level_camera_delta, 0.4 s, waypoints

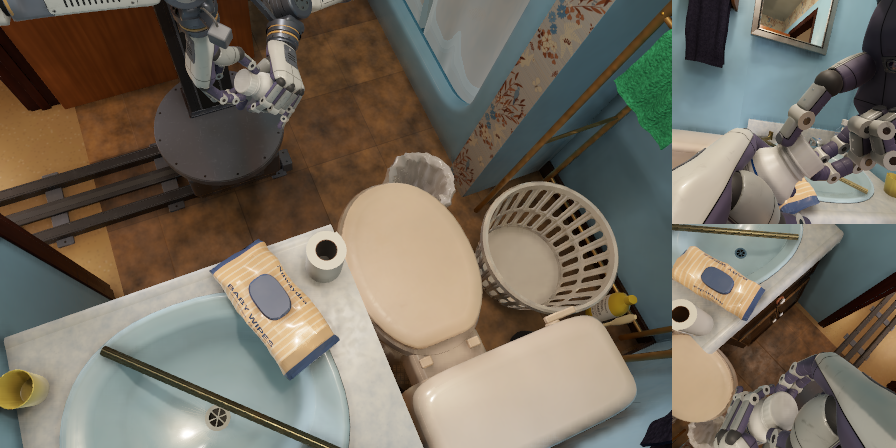R -106 736 529, 61 76 23, -60 64 -49, 35, tips 12 21 124, 24 71 125, 6 71 125, -10 43 56, -22 42 51. L -93 797 505, -53 52 -67, -56 38 74, 13, tips 17 -6 125, 20 -38 114, 5 -30 95, -9 -25 91, -37 -67 113. Base. Camera 1826, 7 94 35, 100 -7 0

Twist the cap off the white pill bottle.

R498496500491489497485t506536487i497481494m500482493r500500500l501499501 L500499500500500500487t499490501i499509494m500505489r501504490l500500500 B500499500
